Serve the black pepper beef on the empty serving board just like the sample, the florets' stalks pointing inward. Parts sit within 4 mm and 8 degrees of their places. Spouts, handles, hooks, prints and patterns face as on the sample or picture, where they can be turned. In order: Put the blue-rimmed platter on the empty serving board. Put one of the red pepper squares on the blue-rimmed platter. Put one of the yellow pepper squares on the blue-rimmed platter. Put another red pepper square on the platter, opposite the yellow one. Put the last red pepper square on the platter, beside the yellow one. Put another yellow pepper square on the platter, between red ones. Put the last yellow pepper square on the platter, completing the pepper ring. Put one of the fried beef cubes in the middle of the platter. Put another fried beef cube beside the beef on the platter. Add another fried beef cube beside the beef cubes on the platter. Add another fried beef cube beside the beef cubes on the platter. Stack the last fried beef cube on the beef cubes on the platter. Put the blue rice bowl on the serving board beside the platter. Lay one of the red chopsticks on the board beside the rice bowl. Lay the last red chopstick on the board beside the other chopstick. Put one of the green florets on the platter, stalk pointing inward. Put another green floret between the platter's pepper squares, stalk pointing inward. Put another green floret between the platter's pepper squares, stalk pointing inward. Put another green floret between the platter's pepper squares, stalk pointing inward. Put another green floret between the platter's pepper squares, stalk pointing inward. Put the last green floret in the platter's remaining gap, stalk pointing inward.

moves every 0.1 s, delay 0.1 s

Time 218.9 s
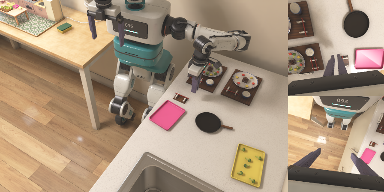C547 R460682505500600500591500459128e421631567 L556735478501600500446500416013e614697516

L471508499
L481512501500500501500
L490513503
L495511503
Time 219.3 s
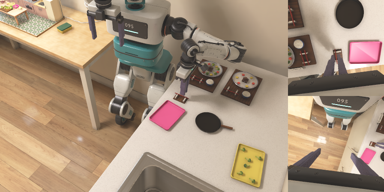C547 R460682505500600500591500459128e421631567 L547740478500600500446500416013e609702509

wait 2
L500500500
hold
L500501500
L500504501
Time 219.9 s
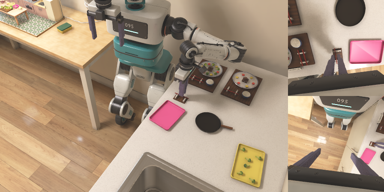C547 R460682505500600500591500459128e421631567 L546741479500600500446500416013e609702509

L500508501
L500509501500499500500
L499509500
L500507500
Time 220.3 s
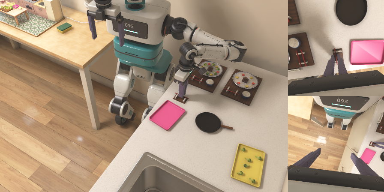C547 R460682505500600500591500459128e421631567 L546745479500600500447500415013e610702511

L500504500
hold
hold
L500500500500500500497
